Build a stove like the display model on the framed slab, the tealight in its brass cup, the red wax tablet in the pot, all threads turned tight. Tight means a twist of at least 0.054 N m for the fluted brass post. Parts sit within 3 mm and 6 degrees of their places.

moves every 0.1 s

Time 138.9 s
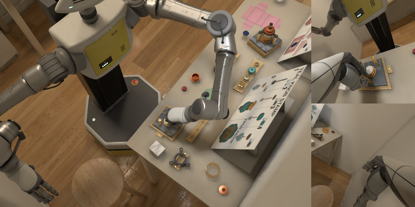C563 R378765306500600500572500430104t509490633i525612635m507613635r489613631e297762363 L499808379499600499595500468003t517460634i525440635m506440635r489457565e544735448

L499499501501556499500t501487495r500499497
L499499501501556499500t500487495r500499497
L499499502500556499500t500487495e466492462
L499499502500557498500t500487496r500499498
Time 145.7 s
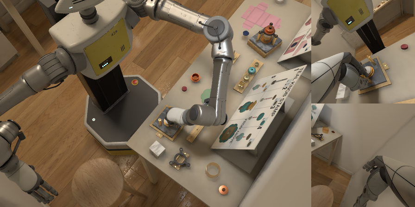C563 R378765306500600500572500430104t509490633i525612635m507613635r489613631e297762363 L499809379500600499590500457002t517459634i526442635m506442635r489454560e541737443

L499498501500557499500t501482493m500507497e465493457
L500498502500557499500t500482493
L499498502500557498500t500482493
L500498502500557498500t500482493
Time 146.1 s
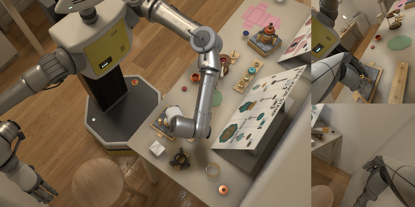C563 R378765306500600500572500430104t509490633i525612635m507613635r489613631e297762363 L498809379499600499520499402002t517459634i526442635m506442635r488453560e529733429

L500498502501557498500t500482493
L500498502501556498500t500482493e474469486
L501498502500556499500t500482493
L501498502500556499500t500482493e486469499
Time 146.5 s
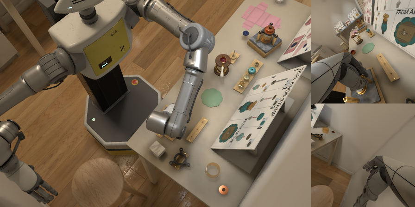C563 R378765306500600500572500430104t509490633i525612635m507613635r489613631e297762363 L498809379499600499441499419002t517460634i526442635m506442635r488453560e520722424

L501498502500556499500t500481493
L501498502500556499500t500481493
L502498502500556500500t500481493m500506497e509482515
L502498502500556500500t500481493
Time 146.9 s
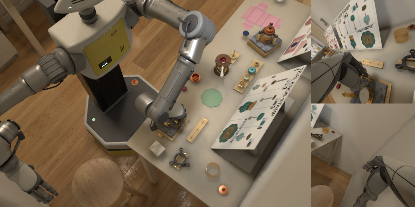C563 R378765306500600500572500430104t509490633i525612635m507613635r489613631e297762363 L498809379499600501401499489002t517460634i526442635m506442635r488453560e520712428

L502498502499556500500t499481493
L501498501499555500500t499481493
L501498501499555500500t499481493
L502498501499555500500t499481492
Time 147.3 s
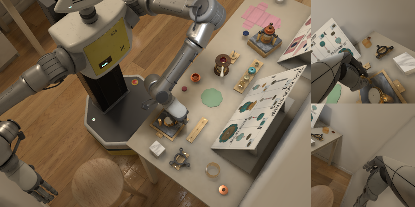C563 R378765306500600500572500430104t509490633i525612635m507613635r489613631e297762363 L498809379500600501424499565002t517460634i526442635m506442634r488453560e529707440

L502499501499556500500t499480492e528496542
L502499501499554501500t499481492
L501499502500550501500t499481493
L501499502500545501500t499486495i498507497m500504498e506491521
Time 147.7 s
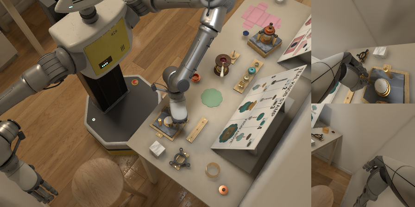C563 R378765306500600500572500430104t509490633i525612635m507613635r489613631e297762363 L498809379501600501491499600002t517460633i526442635m506442635r488453560e539705456

L501499501500535502500t500497499i499502499m500502499
L501498500499522502500t500501500i500501500m500501500
Lt500502500i500501500m500500499e498496499
L501499500499498501500t500501500i500500499m500499500
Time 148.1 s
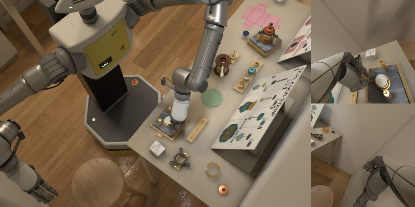C563 R378765306500600500572500430104t509490633i525612635m507613635r489613631e297762363 L499809379500600501518499598005t516462634i526440636m506441634r488453560e538701458

L500499501500491501500t500501500i499499499
L500500502500484501500t500503500i499497499m500496500e502506498
L500500502500469500500t499507500i500491500m500490500r500502503
L500499501500455500500t499507500i500489500m501487500r500501505
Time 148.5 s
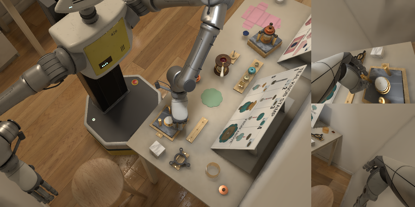C563 R378765306500600500572500430104t509490633i525612635m507613635r489613631e297762363 L499809379499600501493499600013t516465634i526436635m506437634r488454561e538702457

L500498499499447499500t499504500m501492501r500501506
L499499500500445499500i500497501m501498501r501501506
L499499500500443499500t500499500i500501500r501501505e471506455
L499499501501443498500i500502500r501502504
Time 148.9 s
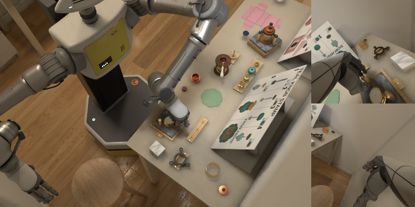C563 R378765306500600500572500430104t509490633i525612635m507613635r489613631e297762363 L499809379498600500424499565024t515469634i526429635m507429635r489455569e532706444

L499500502501444498500
L499500502501444499500
L500500502501443500500
L499500502501443500500
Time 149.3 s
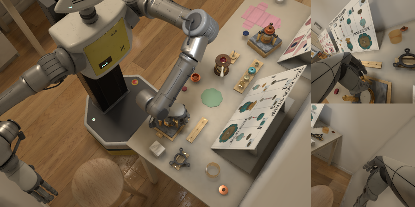C563 R378765306500600500572500430104t509490633i525612635m507613635r489613631e297762363 L499808379499600499402499479023t515468634i526430635m507430635r490457571e522713430

L499500502501444500500e488523480
L499500502501443500500
L499499501501443500500
L499500502501443500500
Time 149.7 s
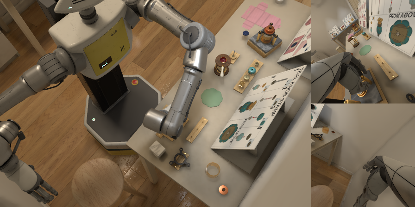C563 R378765306500600500572500430104t509490633i525612635m507613635r489613631e297762363 L499808379501600500449500414023t515468634i526430635m507430635r490457571e520722424

L500500502500444501500
L500500501500444501500
L500499501500444501500e518518512
L500500501500443501500
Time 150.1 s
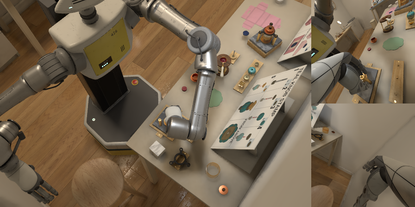C563 R378765306500600500572500430104t509490633i525612635m507613635r489613631e297762363 L499809379501600500518500402023t515468634i526430635m507430635r490457571e526731427

L500500501499443501500
L500499502499443501500i500501500m500502500
L500498502499443501500t500497500i500504500m500505500e533512538
L500499501499443501500i500504500m500505500
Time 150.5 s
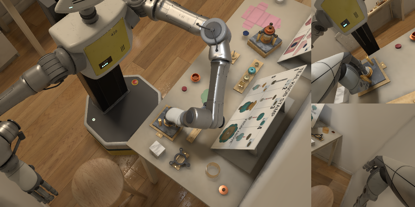C563 R378765306500600500572500430104t509490633i525612635m507613635r489613631e297762363 L499809379502600501590498456018t516467634i526432635m507433635r490457571e539735440

L500499501499443502500t501497500i500504500m500505500
L500498501499443502500t500497500i500504500m500505500
L500498502498443502500t500497500i500504500m500505500e519484543
L500498501498445501500t500497501i500505500m500506500
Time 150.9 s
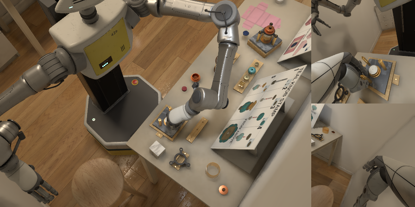C563 R378765306500600500572500430104t509490633i525612635m507613635r489613631e297762363 L499809379502600502594498535010t516464634i526437635m507438636r490457571e549732458

L500497501498463502500t500497500i500505500m500501499
L500498501498485502500t501496500i500505500m500500499
L500499501499497501500t500498499i499501499m500502499
Lt501492498i499503499m499506499r500500499
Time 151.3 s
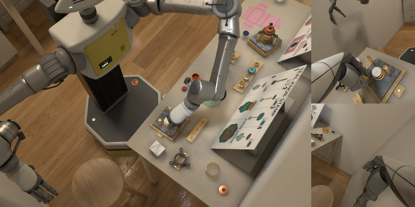C563 R378765306500600500572500430104t509490633i525612635m507613635r489613631e297762363 L498809379500600501583500556006t516462635i526440636m507439635r490457571e551727464

L500499501499503500500t501487496i498505498m499508497r500500497
L500499502500519500500t501486496i498507498m499508497
L500500502500538500500t501486495i498508497r500500497
L500500501500548500500t501486495r500500497
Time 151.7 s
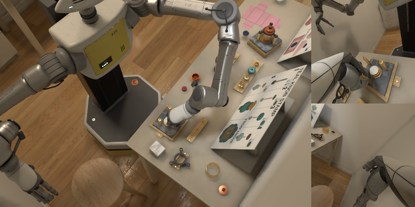C563 R378765306500600500572500430104t509490633i525612635m507613635r489613631e297762363 L499809379500600500598500522003t517460634i526440636m506442635r490457567e550732460

L500499501500551500500t501484494i498510496m500507496r500500497
L499499501500551499500t501483494i498511496m500508496r500500497
L499499501501551499500t501482494m500509496r500499497
L500499502501551499500t501482493r500499497
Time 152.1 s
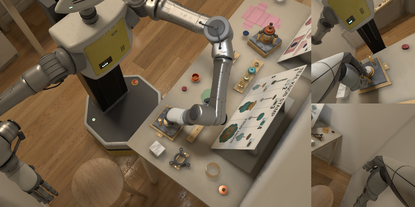C563 R378765306500600500572500430104t509490633i525612635m507613635r489613631e297762363 L499809379499600500587500450002t517460634i526441635m506442635r490456563e542737444

L500499502500551499500t501482493
L500499502500551498500t501482493r499499498
L500499502500551498500t501482493e469488468
L500499502500551498500t500482493r500499499
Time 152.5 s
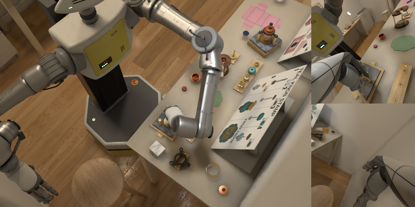C563 R378765306500600500572500430104t509490633i525612635m507613635r489613631e297762363 L498809379499600499538500408001t517460634i526441635m506443635r489455561e530735430

L501499503500551498500t500482493m500507496r500498499
L501499502500551498500t500482493e475474484
L501499502500551499500t502482493i497509496m500506496
L502498503500551499500t502482493i497510496m500505497e483472494
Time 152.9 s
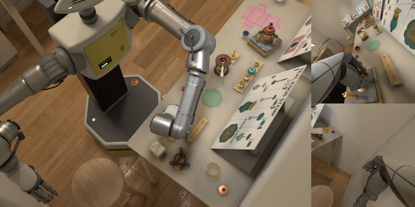C563 R378765306500600500572500430104t509490633i525612635m507613635r489613631e297762363 L498809379499600499457499410000t517459634i526439636m506448633r489453560e521726424

L503498502500550499500t502482493m500503498
L503498502500545499500t502482493i497512495
L503497502500538499500t502482493m500500499
L503497501499530500500t502482493m500499500
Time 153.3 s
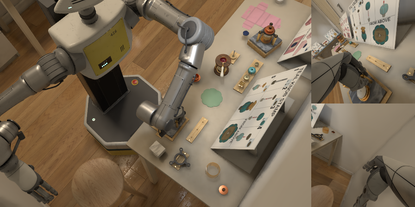C563 R378765306500600500572500430104t509490633i525612635m507613635r489613631e297762363 L498809379500600500412500452000t517459634i525439636m506451631r489453560e519717425

L503498501499522500500t502482493m500497501
L503497501500513500500t501482493m500496502
Lt501482493
Lt501482493
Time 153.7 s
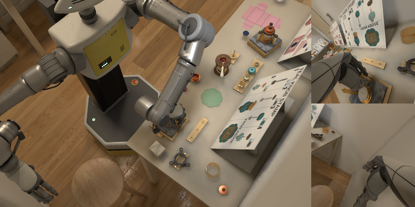C563 R378765306500600500572500430104t509490633i525612635m507613635r489613631e298762363 L498809379500600501406500467000t517459634i526439636m506451631r489453560e519714427

Lt501482493m501496502
Lt501485495i498510496
Lt500494499i499504499m500499501
L503497501t500501500i499500500m499500500
Li500499500m500499500
Lt500500499m500498500
Lt500499499i500499499m500497500
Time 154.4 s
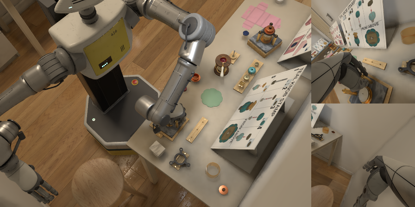C563 R378765306500600500572500430104t509490633i525612635m507613635r489613631e298762363 L498809379500600501406500467002t516463634i525438636m505452631r489453560e519714427

Lt500500499i500497500m500495501
Lt499504499i500494500m500486502r500501503
Lt499505500m501481504r500501505
Lt499505500m501479504r500501506
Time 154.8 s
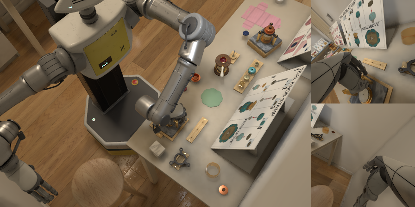C563 R378765306500600500572500430104t509490633i525612635m507613635r489613631e298762363 L499808379500600501406500467014t516466633i525433635m506439633r489454563e519714427

Lt500502501m502489503r500501506
R500499502 L499499502499500500500t500499501m501499501r500501505
R503500501500500499500 Lm500504500r500502504
R507502501501500499500e505504494
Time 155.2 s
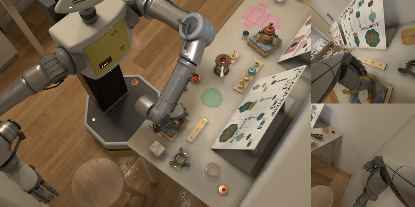C563 R378765306500600500572500430104t509490633i525612635m507613635r489613631e298762363 L499808379500600500406500467021t516468634i525432635m507430635r489455569e519714427

R511503500502500499500e507507491 L500499501r500501502
R515505499502500498500e511508488
R520506499503500498500e512509486
R524506500503500497500e515510484
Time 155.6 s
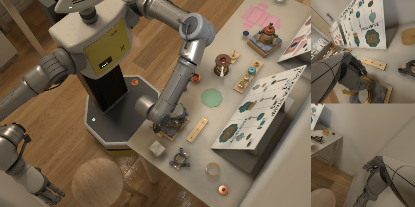C563 R384767305502600503572501430104t509490633i525612635m507613635r489613631e302765358 L499808379500600500406500467019t516467635i525432635m507432635r489457571e519714427

R529505501503500497500e520510480
R533505501503500497500e523510478
R536505502503499498500e525509477
R539503503503499498500e529508475
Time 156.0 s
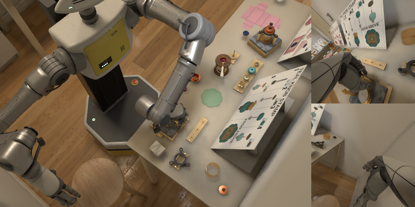C563 R397770305506599509572502430104t509490633i525612635m507613635r489613631e311768349 L498808379500600500406500467019t516467635i525432635m507432635r489457572e519714427

R542501504502499498500e530505475
R544499505502499498500e532503475
R544496507501499499500e534500475
R545494509e537497475
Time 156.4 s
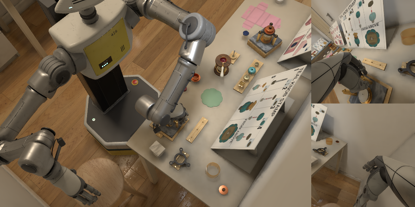C563 R417771306506599513573504432104t509490633i525612635m507613635r489613631e324768338 L498808379500600500406500467019t516467635i525432635m507432635r489457572e519713427

R544493510500499500500e535494477
R542491511499499500500e535491479
R540489512498499500500e535488481
R538487512497500501500e532485483
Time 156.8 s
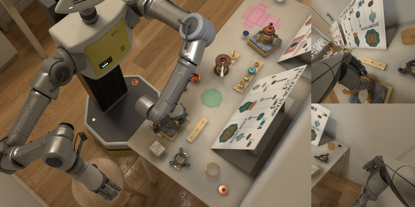C563 R435768310504599512574505433104t509490633i525612635m507613635r489613631e339763329 L498808379500600500406500467019t516467635i525432635m507432635r489457572e519714427

R534487512497500501500e531483485
R530487511496500501500e527483488
R526487511496501501500e525483490
R522487510496501500500e520481493
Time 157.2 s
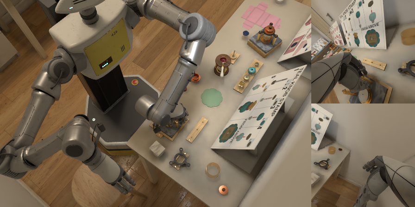C563 R448763313501600507573504432104t509490633i525612635m507613635r489613631e351755323 L499808379500600500406500467019t516467635i525432635m507432635r489457572e519714427

R519489509496501500500e518485495 Le500501499
R515489507496501500500e515486495
R512492506497501500500e512490497
R509493505498501500500e510491498
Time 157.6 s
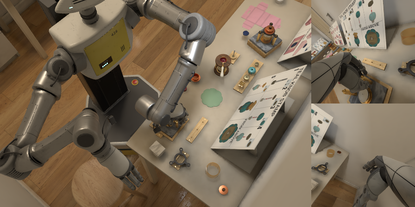C563 R455759315500600501572501431104t509490633i525612635m507613635r489613631e357748321 L498808379500600500406500467019t516467635i525432635m507432635r489457572e519713427

R505495504e506494499
R502496503499500500500
hold
hold
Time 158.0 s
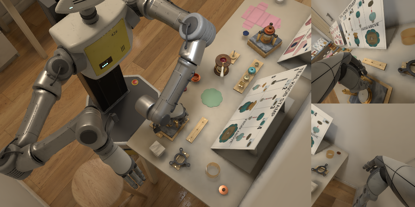C563 R456758316500600500572500430104t509490633i525612635m507613635r489613631e359746321 L498808379500600500406500467019t516467635i525432635m507432635r489457572e519713427

hold
hold
hold
R500498503
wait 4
Ri498500500m499486499r500495501
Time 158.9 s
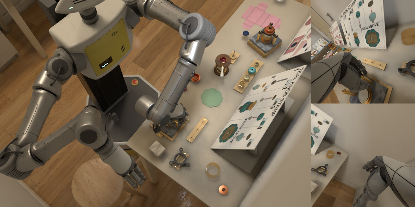C563 R456758316500600500572500430104t509490633i525612635m507613635r489613631e359746321 L498808379500600500406500467019t516467635i525432635m507432635r489457572e519713427

Ri495500500m498458489r499471498
Ri493500500m499441463r499437474
Ri494500499m501453449r501439447
Rm502478459r505467448
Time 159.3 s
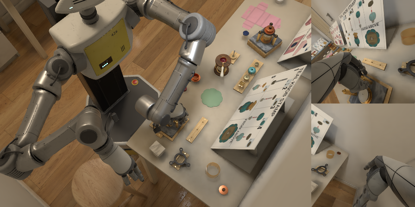C563 R456758316500600500572500430075t509490633i518611635m505552600r488550605e359746321 L498808379500600500406500467019t516467635i525432635m507432635r489457572e519713427

Rm501495481r502494470
Rm501499495r500499491
Rr500499495
Rt501505501i499500500m500500499 L500496501
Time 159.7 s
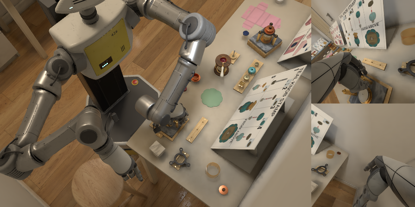C563 R456758316500600500572500430071t509490633i517608636m507547581r490543574e359746321 L498808379500600500406500467019t516467635i525432635m507432635r489457572e519713427

Rt501508501i499497500 L500490501
R502500502t502510501i500494500 L501482503500499500500
R508504503500502500500t501510500i500491500 L504474507500498500500
R518509505500504500500t500505501i500496501m500500499r500500499 L509471515500496500500
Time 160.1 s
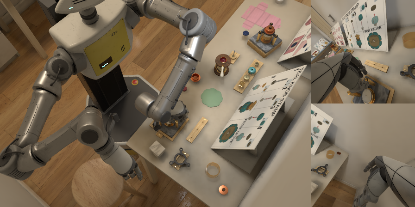C563 R458758316500600500571500429056t510501634i516601636m507547580r489543572e360747320 L499802380500600500406500465019t516467635i525432635m507432635r489457572e520709430

R532517507499507500500t500498499i500502499m500500501 L519476528500491500500
R542523508499509500500t500499499i500500499m500500501 L527484539500487500500
R549527509500510500500t500501499i500500499 L532490545500485500500e525491534
R550528510500511500500t500502500i500499500e554513500 L532494547501484500500e525493536
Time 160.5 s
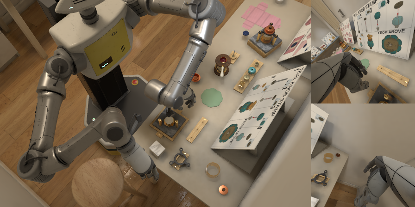C563 R474768319500600501562501422055t511502634i516600635m507547581r489543571e379753318 L509794394500600499413499451019t516467635i525432635m507432635r489457572e529703443

R550529510499511500500t501514501i501487501m500500497r500501499e551505503 L532495547501483500500e524496538
R549528509499511500500t500502500i500498500m500500499r500500501e551507506 L532495547501484500500e524498541
R549528509499511499500t500508500i500493500m500500499r500500499e553513510 L532495548501484500500e522498543
R550529509499511499500t499495499i499505499m500500501r500500501e554516514 L532495548501484500500
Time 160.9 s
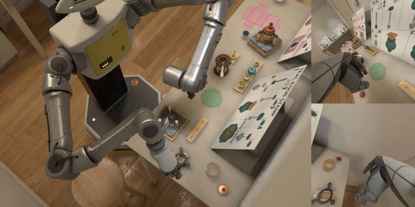C563 R495780322499600501549501413046t512509634i516594636m507547579r489543571e401756320 L523792413500600499427499432019t516467635i525432635m507432635r489457572e539701461

R551529509499511499500e555516518 L532495548501483500500
R550529509499511499500t499495500i500505500e553514521 L532495547501484500500
R550529509499511499500 L532495547501484500500
R548528508499511499500 L532495547501484500500
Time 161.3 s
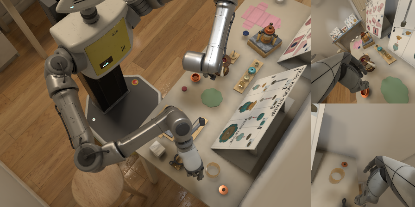C563 R514791325499600501536501407051t511505634i516598636m507547580r489544571e423762329 L535790430500600499442499418019t516467635i525432635m507432635r489457572e546700482

R547527508499511499500 L532495547501484499500
R540523507499509499500 L531495547501484499500
R528516505499506499500 L531495546500484500500e501504546
R515509502499504498500 L531494546500484500500
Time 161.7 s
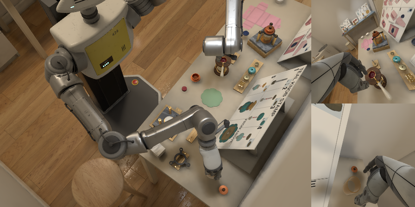C563 R532802328498600501522501403051t511505634i516598636m507547580r489544571e440765340 L549789450500600499463499407019t516467635i525432635m507432635r489457572e548702504

R505503500499502498500 L530494545501484499500
L529494544501484499500
L528495542501485499500
R499500500 L524496537501487499500
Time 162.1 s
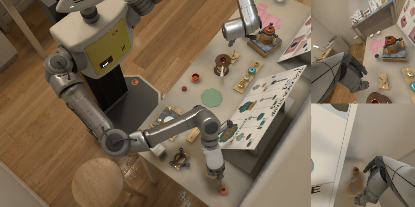C563 R535803328500600500520500402051t511505634i516598636m507547580r489544571e442765341 L563787469500600499486499401019t516467635i525432635m507432635r489457572e546706523

L517496526501491499500
L509497514501495499500
L503498505
hold
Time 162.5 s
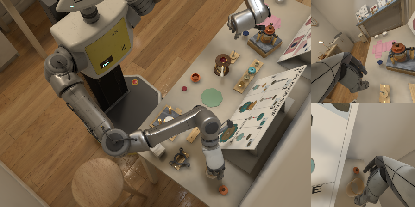C563 R535804328500600500520500402051t511505634i516598636m507547580r489544571e442765341 L570786478500600500497500400019t516467635i525432635m507432635r489457572e545707529

L499499500500500500500
hold
hold
hold
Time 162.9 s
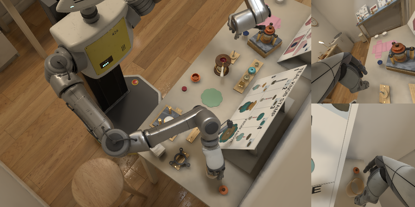C563 R535804328500600500520500402051t511505634i516598636m507547580r489544571e442765341 L570786478500600500497500400019t516467635i525432635m507432635r489457572e545708529

hold
R497499499 L497498498e500496494
R497499498
hold
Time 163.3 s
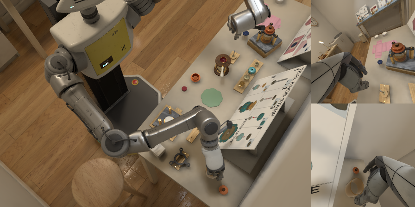C563 R535804327500600500520500402051t511505634i516598636m507547580r489544571e441766341 L569786478500600500497500400019t516467635i525432635m507432635r489457572e545706528

hold
hold
R498502500
R496507500
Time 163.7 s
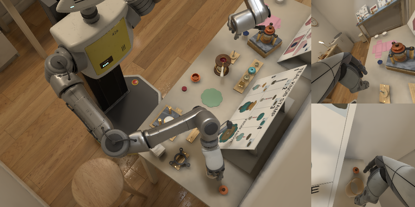C563 R535804327500600500520500402051t511505634i516598636m507547580r489544571e441766341 L570786478500600500497500400019t516467635i525432635m507432635r489457572e545706528

R496513500
R498516500
R499516500e501505502
R499514500
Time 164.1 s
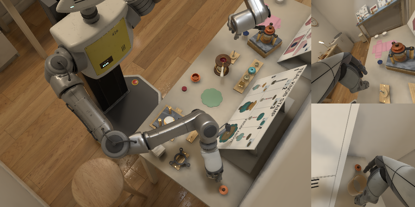C563 R535811327500600500520500402051t511505634i516598636m507547580r489544571e440769341 L570786478500600500497500400019t516467635i525432635m507432635r489457572e545707528

R498509500t500503500i500497500
R498505500t500503500r500500499
Rt500499500i500501500r500499500
Rt500501500i500499500r500499500
Rt500503500i500497500r500500499
